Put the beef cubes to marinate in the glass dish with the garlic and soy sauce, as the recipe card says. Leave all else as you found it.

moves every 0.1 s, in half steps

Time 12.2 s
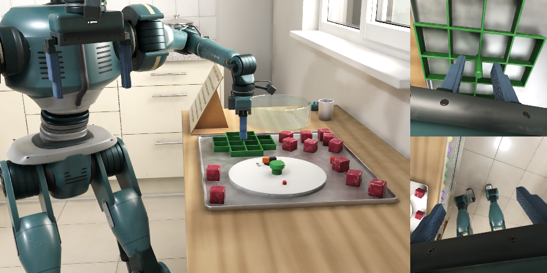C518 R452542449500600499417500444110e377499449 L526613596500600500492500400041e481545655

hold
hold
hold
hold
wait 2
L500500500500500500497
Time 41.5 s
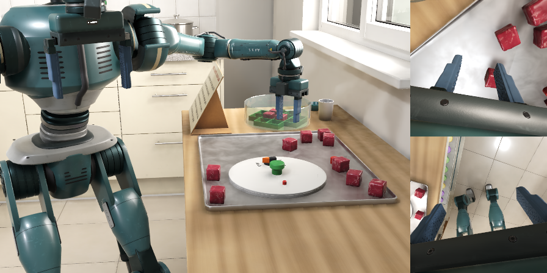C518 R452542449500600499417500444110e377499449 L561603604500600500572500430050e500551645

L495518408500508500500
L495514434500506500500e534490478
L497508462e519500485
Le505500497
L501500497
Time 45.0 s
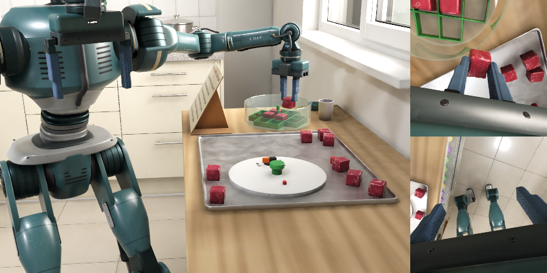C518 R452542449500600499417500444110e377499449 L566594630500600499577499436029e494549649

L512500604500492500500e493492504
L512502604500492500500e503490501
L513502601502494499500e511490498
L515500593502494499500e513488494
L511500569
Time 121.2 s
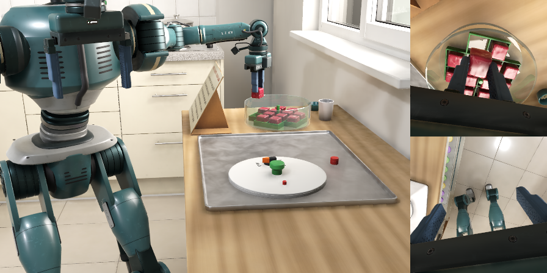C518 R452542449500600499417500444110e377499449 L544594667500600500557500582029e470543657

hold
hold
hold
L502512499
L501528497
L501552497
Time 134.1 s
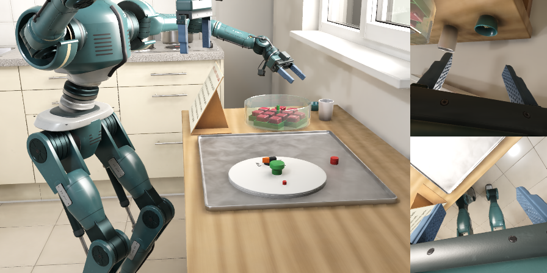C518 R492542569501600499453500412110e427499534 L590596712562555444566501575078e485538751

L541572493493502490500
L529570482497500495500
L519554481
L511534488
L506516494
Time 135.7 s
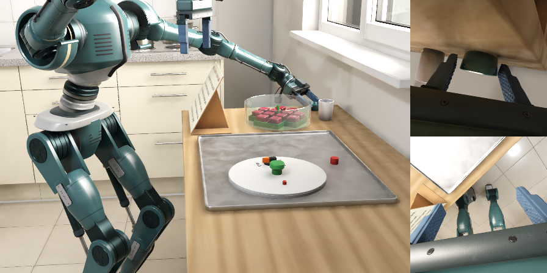C518 R493542569500600499453500412110e427499534 L605618700563552443567500574060e503557726

hold
hold
L500496500
L500484500
L501468502
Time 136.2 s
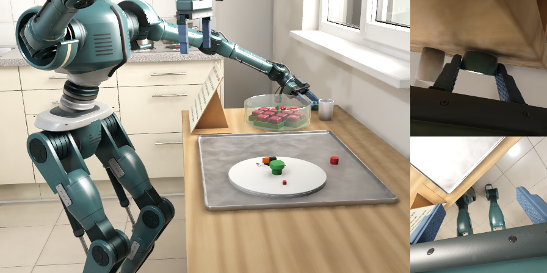C518 R493542569500600499453500412110e427499534 L605617700563552443567500574053e502556727

L501444502
L499424498502502499500
L491416489503508501500
L480422480504518502500
L464448466507532503500
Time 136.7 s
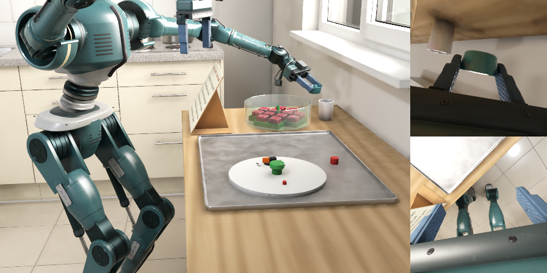C518 R493542569500600499453500412110e427499534 L603599698560554440571499570053e500544736

L451474453511544502500
L445492448512550504500
L443498449512550504500
L444500450512548504500
L444500450512548504500
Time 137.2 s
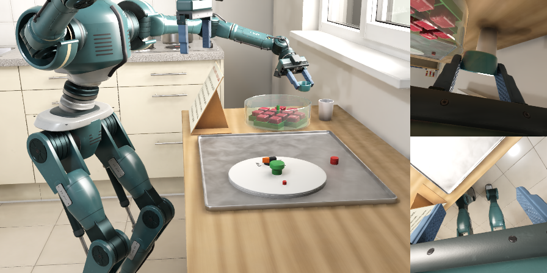C518 R493542569500600499453500412110e427499534 L589595685530562427594496535053e501541734

L444500450512550504500
L444500453512550504500
L444500453512548504500e523486469
L447500455512546504500
L458498465509536503500
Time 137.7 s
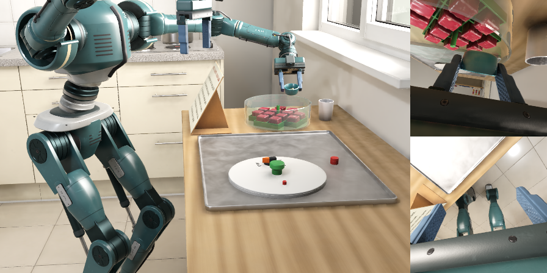C518 R493542569500600499453500412110e427500534 L574595673495571429600498491053e506538727

L471500478507524503500
L485500491503512501500
hold
hold
L502500499500500500500
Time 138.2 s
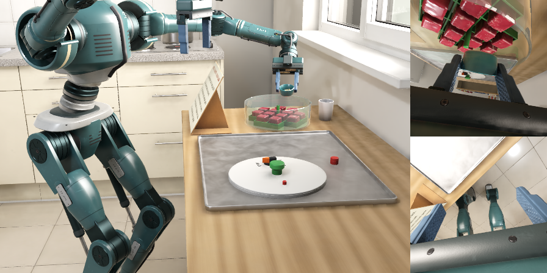C518 R493542569500600499453500412110e427500534 L570595670486573433598500479053e507538725

hold
hold
L500498500509500499500
L500498500519500497500
L500498500530500495500
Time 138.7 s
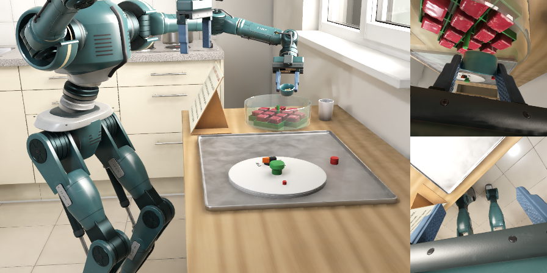C518 R493542569500600499453500412110e427500534 L571595670487577438598500479053e507536724

L500498500536500493500
L500498500538500492500
L500498500538500492500
L500502500538500492500
L500506500540500491500
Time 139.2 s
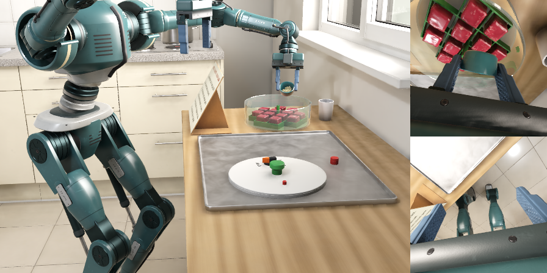C518 R493542569500600499453500412110e427500534 L571595670492593464598500479053e509529721

L500510500540500491500
L499510498540500491500
L499508498541500493500
L499504498541500493500
L501500497540500491500
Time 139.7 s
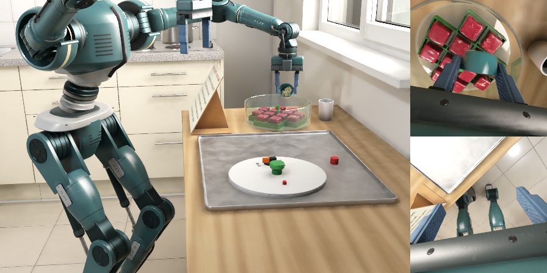C518 R493542569500600499453500412110e427500534 L571597670501600503598500479053e511523711

L498496497540500491500
L498494497541500493500e511498450
L500492496539500494500e511510450
L498492494538498492500e508506447
L498490494540500491500e507502441
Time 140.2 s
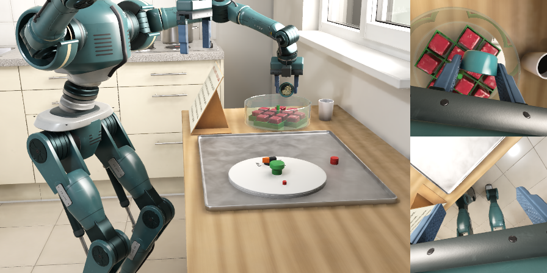C518 R493542569500600499453500412110e427500534 L570596669508592537598500479053e514523698

L498486494540500491500
L497488495541500493500
L498488494541500493500
L498488494540500491500
L498488494538500492500
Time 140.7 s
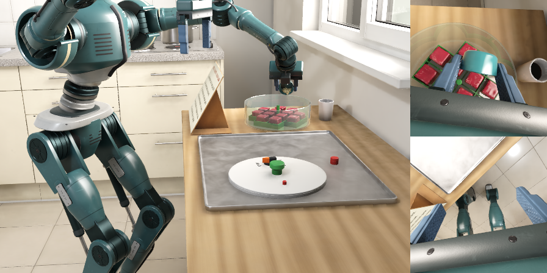C518 R493542569500600499453500412110e427499534 L570592667514572568598500479053e514525681

L498486494540500491500
L497488492541500493500
L497488492538500492500e491542446
L498490494532500494500
L498494497526500495500
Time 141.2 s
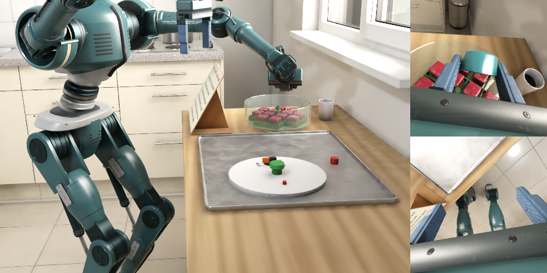C518 R493542569500600499453500412110e427499534 L570589666519544588598500479053e512533667

L499496498515500497500
hold
L500500500
hold
hold
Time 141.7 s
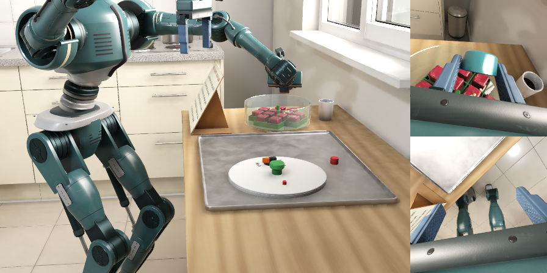C518 R493542569500600499453500412110e427499534 L569588665519538591598500479053e511535664

hold
hold
hold
hold
hold
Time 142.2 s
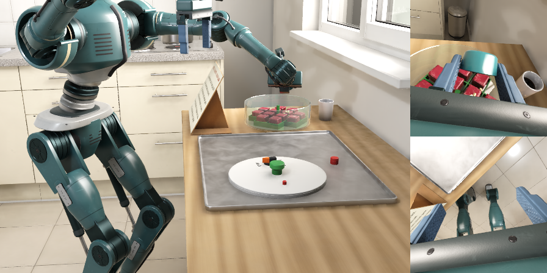C518 R493542569500600499453500412110e427499534 L569589665519538590598500479053e511535664

L501502502491500501500
L500506504481500503500
L502512511462500508500
L505518511447500510500
L503518512437500512500
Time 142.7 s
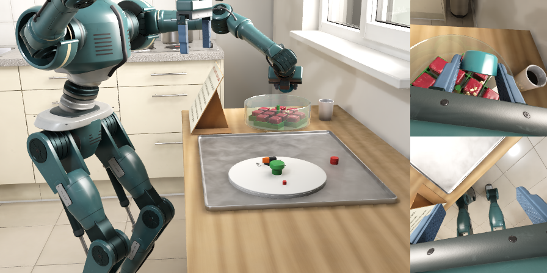C518 R493542569500600499453500412110e427499534 L570591667517560578598500479053e514529675

L502520511432500516500
L501518509429500515500
L503518508429500515500
L503516508430500514500
L503514508430500514500
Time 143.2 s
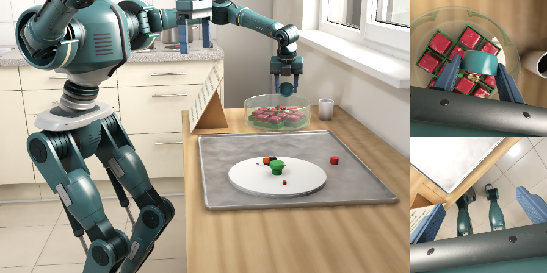C518 R493542569501600499453500412110e427499534 L570595669507594533598500479053e514526704

L502510506429500515500
L500506504429500515500
L501500502430500514500
L502496499430500514500
L503492501429498512500
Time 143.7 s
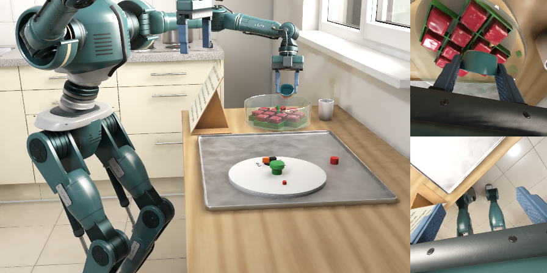C518 R493542569501600499453500412110e427499534 L570597670492593464598500479053e508535722

L507490507433492510500
L528492525446476504500
L549496540461460499500
L563498550475448497500
L566498555482442495500
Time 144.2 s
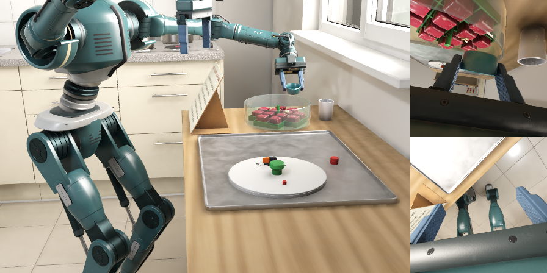C518 R493542569501600499453500412110e427499534 L580596677506568427600498506053e504543730

L569498558485440495500
L569500558485440495500
L569500558485440495500e484502523
L565504560485442495500e489502516
L560520556487446494500
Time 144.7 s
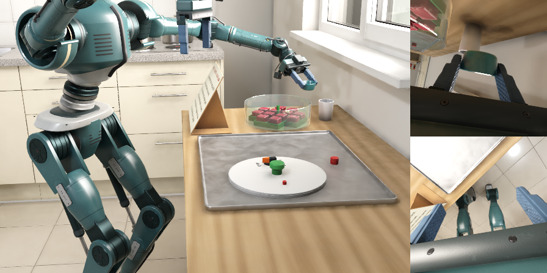C518 R493542569500600499453500412110e427500534 L598596692548557433582498557053e499544736

L551542550490454495500
L532566532493470497500
L514580515
L504578502500496500500
L499564498
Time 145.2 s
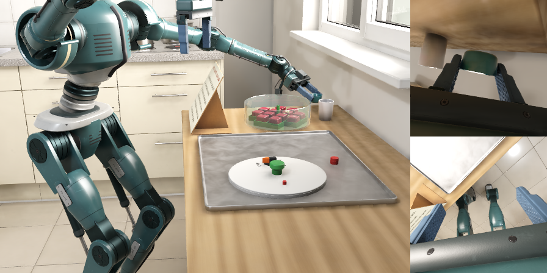C518 R493542569501600499453500412110e427500534 L605612700563552443567500574053e501554731

L499542498
L500524500
L500510500
hold
hold
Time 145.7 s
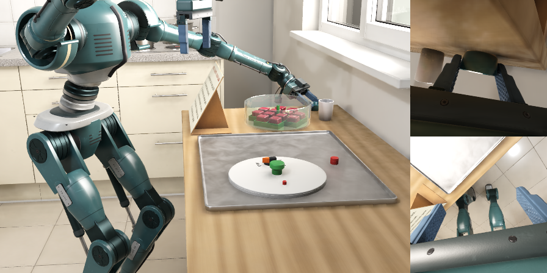C518 R493542569500600499453500412110e427500534 L605618700564552443567500575053e501559727

L500500500500500500522
hold
hold
L499500498
hold
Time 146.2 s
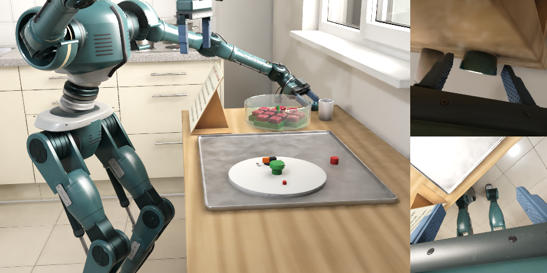C518 R493542569500600499453500412110e427500534 L605618700564552443567500575075e501559727

hold
L494496506
L485488514
L472474527
L457462540
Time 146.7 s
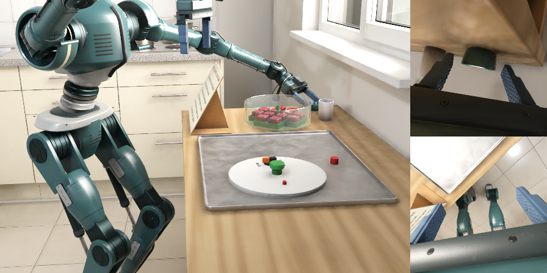C518 R493542569500600499453500412110e427500534 L602615702564552443566500575075e498556734

L450446544500502500500
L452426540
L461414532502502499504
L468412523505504497500
L477428508516510492500
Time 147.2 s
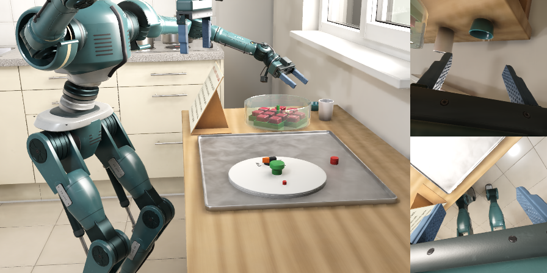C518 R493542569500600499453500412110e427500534 L591599712564553444567498574079e486542751

L490458488532520487500
L500484471543526482500
L507496462548528478500
L508500461550528477500
L507500462550530477500
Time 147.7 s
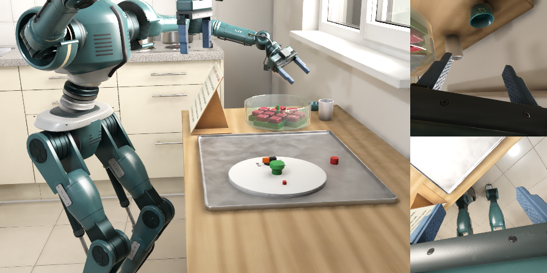C518 R493542569500600499453500412110e427500534 L590591706562561450577466554079e486539751

L507500462549532480500
L507500462550534482500
L507500462548534483500e523496480
L507498462548534483500e526492478
L507498462550536485500
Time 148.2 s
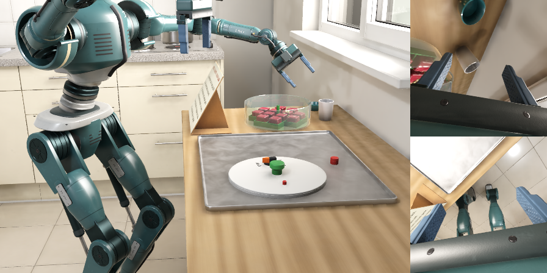C518 R493541569501600499453500412110e427499534 L592590695560571462577436502079e491539746

L507500462549536487500
L507500462547536488500
L505500463546538490500
L505498463545540492500
L505498463546540494500
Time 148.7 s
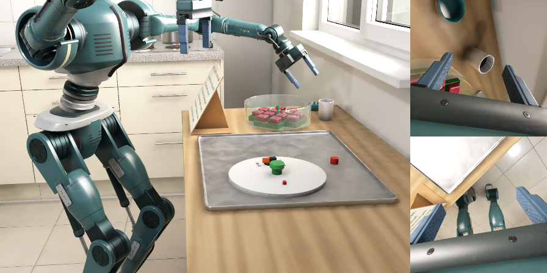C518 R493542569500600499453500412110e427499534 L593590686556578474561439449079e498538738

L507498462546540494500
L506500461544542495500
L507498462544544498500
L505498463543544501500
L504498462543544501500
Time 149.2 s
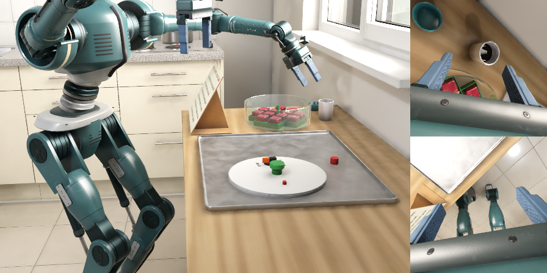C518 R493542569500600499453500412110e427499534 L595590676551585486531467411079e506537727

L506498461543544501500
L510510465539542501500
L521528470534536502500
L525542479524524501500
L524540489512512500500
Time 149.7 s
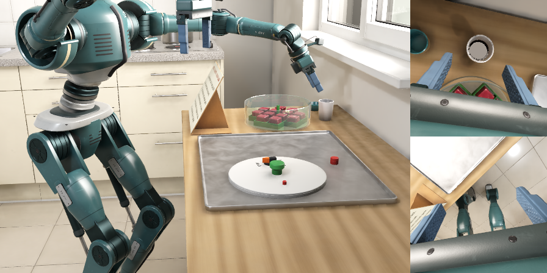C518 R493542569500600499453500412110e427499534 L599594667548588498498499400079e512537712

L517526496
L507512500
hold
L500500500500500500500
L500500500
hold
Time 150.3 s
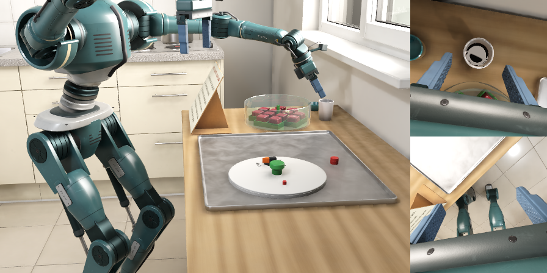C518 R493542569500600499453500412110e427499534 L601598667548588498496500400079e513539709

L503508501
L507520500
L516538499
L525552498
L528554499
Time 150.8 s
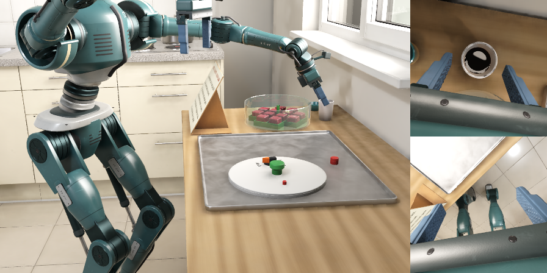C518 R493542569501600499453500412110e427499534 L604605667548588498496500400079e514543704

L523544499
L514528500
hold
hold
L500500500
L500500500500500500470
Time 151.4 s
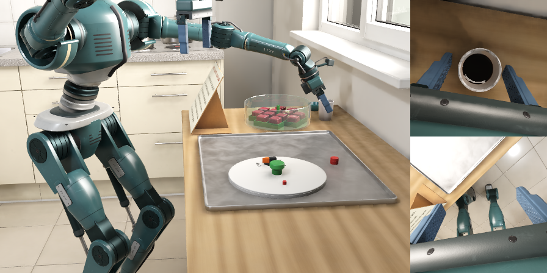C518 R493542569501600499453500412110e427499534 L608611667548588498496500400079e514547697

hold
hold
hold
hold
hold
